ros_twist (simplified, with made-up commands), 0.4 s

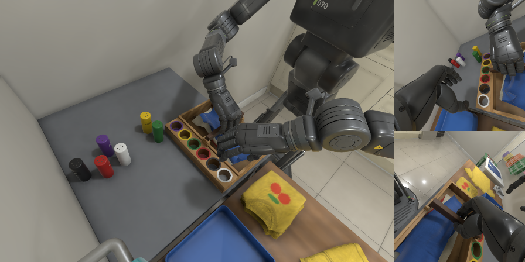R 413 29 83, 0 -1 -100, -22 98 -1, 9, tips 16 36 123, 21 60 125, 4 60 124, -12 60 121, -28 60 110. L 510 180 192, 12 -12 -98, -69 70 -17, 55, tips 15 -12 124, 21 -82 125, 4 -82 125, -13 -83 122, -27 -85 109. Base. Camera 764 342 608, -37 -50 -78, -86 51 8

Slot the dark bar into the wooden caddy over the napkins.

right_twist: {linear: {x: -0.001, y: -0.002, z: -0.006}, angular: {x: 0.03, y: -0.07, z: -0.01}}
right_gripper: {position: 0.000}
right_thumb: {thumb_x: 0.000, thumb_y: 0.000, thumb_z: 0.000}
right_index: {index_x: 0.000, index_y: 0.000, index_z: 0.000}
right_middle: {middle_x: 0.000, middle_y: 0.000, middle_z: 0.000}
right_ring: {ring_x: 0.000, ring_y: 0.000, ring_z: 0.000}
right_little: {little_x: 0.000, little_y: 0.000, little_z: 0.000}
left_twist: {linear: {x: 0.000, y: 0.000, z: 0.000}, angular: {x: 0.00, y: 0.00, z: 0.00}}
left_gripper: {position: 0.056}
left_thumb: {thumb_x: 0.000, thumb_y: 0.000, thumb_z: 0.000}
left_index: {index_x: 0.000, index_y: 0.000, index_z: 0.000}
left_middle: {middle_x: 0.000, middle_y: 0.000, middle_z: 0.000}
left_ring: {ring_x: 0.000, ring_y: 0.000, ring_z: 0.000}
left_little: {little_x: 0.000, little_y: 0.000, little_z: 0.000}
cmd_vel: {linear: {x: 0.000, y: 0.000}, angular: {z: 0.000}}
